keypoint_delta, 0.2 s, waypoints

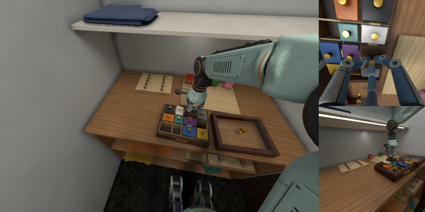R 174 462 350, 1 100 0, 62 0 79, 8, tips 0 -12 146, 10 6 146, -11 6 146. Base. Camera 560, 0 78 62, 100 0 0

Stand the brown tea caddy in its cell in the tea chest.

R502510500501499507491499494t500510495i489491493m511492493 B500499500
